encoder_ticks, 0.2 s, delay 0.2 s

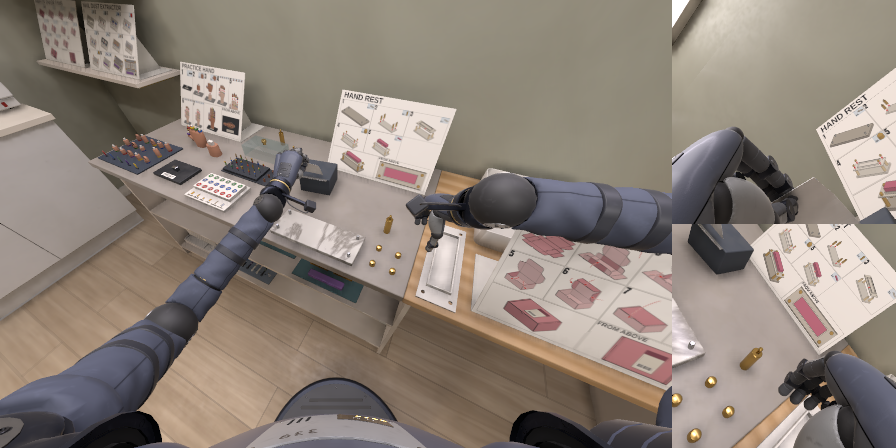R joints 99 63 -99 136 56 -77 78, 453 -205 973, 0 0 -100, 100 0 0, 62, tips 15 8 124, 21 86 125, 4 85 126, -13 86 121, -27 87 110. L joints 35 19 -35 86 -31 -18 62, 736 96 972, 83 -23 -50, -48 14 -87, 0, tips 14 -42 123, 19 -52 125, 4 -53 125, -12 -46 120, -28 -50 109. Torso joints 664. Base. Head 0 49. Camera 129 0 1373, 66 0 -75, 0 -100 0
3173,2762,922,3592,2686,1177,2934,62,15,8,124,21,86,125,4,85,126,-13,86,121,-27,87,110,2444,2264,1652,3025,1694,1839,2755,0,14,-42,123,19,-52,125,4,-53,125,-12,-46,120,-28,-50,109,664,0,0,2048,2047,2601

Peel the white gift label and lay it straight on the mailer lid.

3172,2762,922,3593,2684,1176,2935,62,15,9,125,21,86,125,4,85,126,-13,86,121,-27,90,109,2366,2435,1606,3294,1803,1768,2754,0,17,-59,116,19,-39,120,4,-48,122,-12,-46,120,-28,-50,109,665,0,0,2048,2047,2601
